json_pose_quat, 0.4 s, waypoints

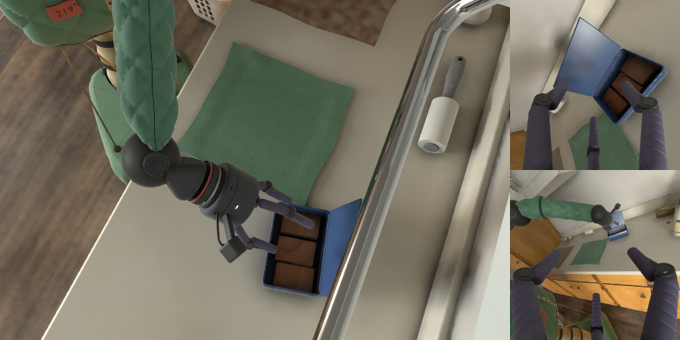R 516 -247 296, 35 92 -18, 94 -34 10, 102. L 793 208 132, 50 64 -59, 50 -77 -41, 84. Camera 916 115 802, -32 11 -94, 36 93 -2
{"right": {"position": [0.516, -0.247, 0.296], "rotation": [0.335, -0.611, -0.467, -0.545], "gripper": 0.102}, "left": {"position": [0.793, 0.208, 0.132], "rotation": [0.299, -0.874, -0.167, -0.344], "gripper": 0.084}}

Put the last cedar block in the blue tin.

{"right": {"position": [0.515, -0.247, 0.296], "rotation": [0.334, -0.611, -0.467, -0.545]}, "left": {"position": [0.744, 0.180, 0.160], "rotation": [0.299, -0.874, -0.166, -0.344], "gripper": 0.090}}
